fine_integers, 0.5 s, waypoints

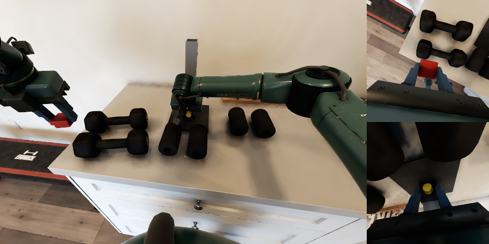R 623 -94 62, 52 -16 -84, 29 96 -1, 38. L 443 257 211, 28 0 -96, 0 -100 0, 41. Base. Head -7 40. Camera 114 -10 442, 76 -9 -64, -12 -99 0
62282,-9401,6239,3742,25482,-1204,3809,44281,25662,21133,-31074,-29,-4497,4090,0,0,0,-1201,6988

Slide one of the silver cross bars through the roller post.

59101,-11844,11412,3270,25295,-1047,3209,44250,25665,21155,-31073,-30,-4504,3134,2,2,1,-1209,6987
